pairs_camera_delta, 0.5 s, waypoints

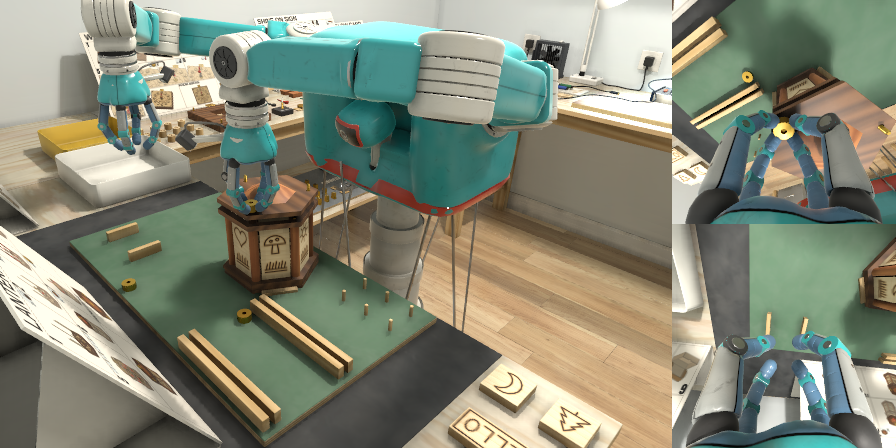R -361 -144 914, -2 87 49, 12 48 -87, 30, tips 0 -22 123, 21 0 123, 0 22 123, -21 0 123. L -129 -34 789, -2 88 48, -87 -25 42, 17, tips 0 17 122, 17 0 123, 0 -13 123, -14 0 123. Base. Camera 524, 2 -88 -48

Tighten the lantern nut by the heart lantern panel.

R: position x=-1 y=+0 z=+0 grip=+1 thumb thumb_x=+0 thumb_y=+0 thumb_z=+1 index index_x=+0 index_y=+0 index_z=+1 middle middle_x=+0 middle_y=+0 middle_z=+0 ring ring_x=+0 ring_y=+0 ring_z=+0 | L: position x=-2 y=+0 z=+1 rotation rx=-1.0 ry=+56.9 rz=+30.9 grip=-15 thumb thumb_x=+0 thumb_y=-4 thumb_z=-1 index index_x=-10 index_y=+0 index_z=-4 middle middle_x=+1 middle_y=+8 middle_z=-4 ring ring_x=+8 ring_y=+0 ring_z=-3 | base forward=+0 left=+0 turn_left=+0.0
